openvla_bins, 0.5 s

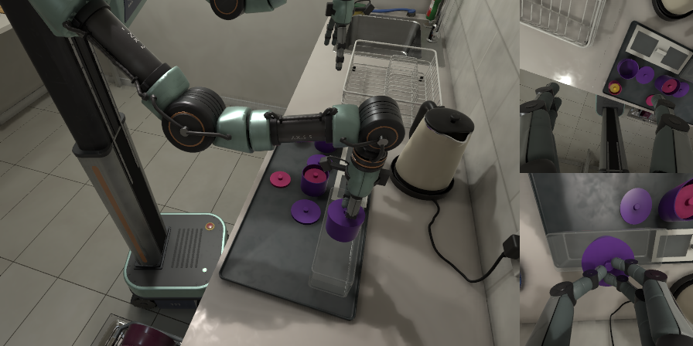R 196 79 696, 0 68 73, 31 -70 65, 0, tips 0 -8 145, 12 15 147, -12 3 144. L 216 -350 927, 0 68 73, 0 73 -68, 126, tips 0 75 145, 12 -74 147, -12 -74 147. Base. Camera 726, 0 -69 -73

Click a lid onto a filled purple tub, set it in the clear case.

128 156 157 138 128 128 0 128 128 128 128 128 128 128 128 128 128 128 128 128 128 128 255 128 128 128 128 128 128 128 128 128 128 128 128
